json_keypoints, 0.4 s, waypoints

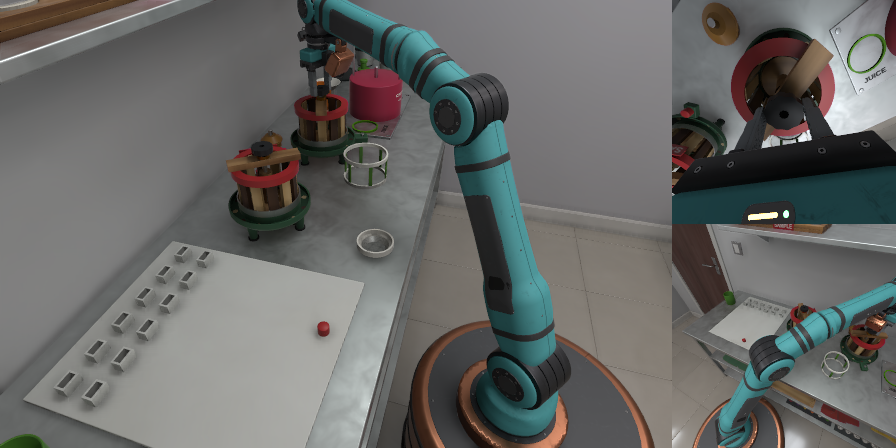R 347 -783 1038, -1 0 -100, -83 -56 1, 50. Base. Camera 600 414 1499, -18 -76 -62, -97 25 -2
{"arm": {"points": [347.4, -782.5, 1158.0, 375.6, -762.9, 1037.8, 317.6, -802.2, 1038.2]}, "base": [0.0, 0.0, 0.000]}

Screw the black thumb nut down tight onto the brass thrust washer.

{"arm": {"points": [347.3, -782.1, 1158.4, 380.0, -759.3, 1038.2, 313.0, -804.7, 1038.7]}, "base": [0.1, -0.1, 0.000]}
